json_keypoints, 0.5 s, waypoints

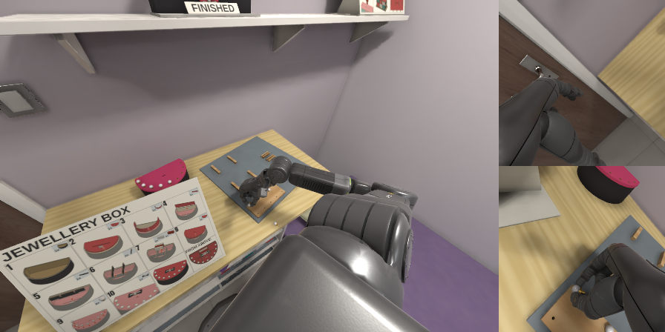R 311 -349 43, -12 11 -99, 95 29 -9, 3, tips 15 34 124, 16 58 125, 7 45 63, -10 42 56, -22 42 51. L 657 377 281, -1 0 -100, -89 45 1, 96, tips 15 13 123, 23 -104 125, 6 -106 126, -10 -40 66, -21 -39 59. Base. Head -47 43. Camera 60 -61 629, 48 -54 -70, -73 -68 2
{"right": {"points": [326.0, -361.8, 161.6, 300.4, -352.3, 44.2, 322.1, -345.7, 42.2], "thumb": [15.0, 34.0, 123.8], "index": [15.9, 58.0, 124.8], "middle": [6.6, 45.5, 62.6], "ring": [-10.1, 42.4, 56.0], "little": [-21.8, 42.0, 50.9]}, "left": {"points": [658.5, 376.4, 401.1, 605.4, 403.0, 281.8, 708.7, 350.3, 280.5], "thumb": [14.7, 12.6, 122.8], "index": [23.3, -103.9, 124.9], "middle": [6.2, -106.2, 125.6], "ring": [-9.8, -39.9, 65.7], "little": [-21.3, -39.3, 59.5]}, "base": [0.0, 0.0, 0.000], "head": [-0.826, 0.755]}

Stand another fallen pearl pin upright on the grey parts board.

{"right": {"points": [331.5, -403.8, 148.5, 291.1, -368.8, 40.6, 308.1, -358.3, 39.5], "thumb": [15.2, 40.3, 121.9], "index": [16.9, 51.5, 122.8], "middle": [6.6, 45.1, 62.9], "ring": [-10.2, 42.7, 55.7], "little": [-21.4, 42.0, 50.9]}, "left": {"points": [658.8, 376.3, 401.1, 605.7, 402.9, 281.8, 709.0, 350.2, 280.4], "thumb": [14.8, 12.6, 122.7], "index": [23.3, -105.4, 125.0], "middle": [6.1, -106.4, 125.6], "little": [-21.1, -39.3, 59.4]}, "base": [-0.1, -0.1, 0.000]}
